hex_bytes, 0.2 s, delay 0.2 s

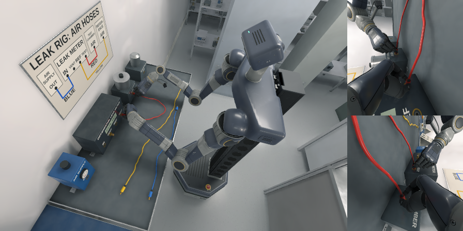R -184 888 802, -71 68 16, -22 0 -98, 1, tips 16 35 124, 16 58 126, 6 45 63, -10 43 56, -22 42 51. L -229 887 621, -72 66 20, -27 -1 -96, 2, tips 17 -34 124, 16 -56 125, 7 -45 63, -10 -43 56, -22 -42 51. Base. Camera 943, 7 81 58, 100 -9 0

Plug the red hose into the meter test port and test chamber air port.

7D97FD821800800800FFF8008008008008008008008008008008008008008008007DB802822800800800FFF800800800800800800800800800800800800800800800800800800
